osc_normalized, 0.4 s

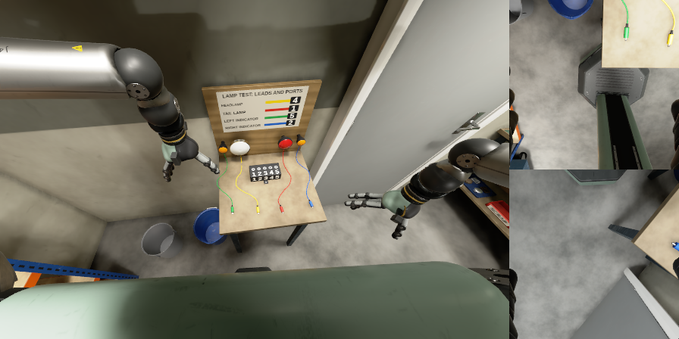R 306 -432 1048, -12 21 -97, 69 72 7, 126, tips 0 -76 145, 23 102 129, 0 74 147, -23 102 129. L 451 178 1184, 0 0 -100, 0 -100 0, 126, tips 0 76 145, 23 -74 147, 0 -74 147, -23 -74 147. Base. Head -3 54. Camera 127 -6 1632, 58 -3 -81, -5 -100 0

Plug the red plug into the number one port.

[-0.150, 0.359, -0.291, 0.101, 0.123, 0.064, -1.00, 0.000, 0.000, 0.000, 0.000, 0.000, 0.000, 0.000, 0.000, 0.000, 0.000, 0.000, 0.000, 0.002, 0.002, -0.001, 0.000, 0.000, 0.000, -1.00, 0.000, 0.000, 0.000, 0.000, 0.000, 0.000, 0.000, 0.000, 0.000, 0.000, 0.000, 0.000, 0.000, 0.000, 0.000, 0.000, 0.000]
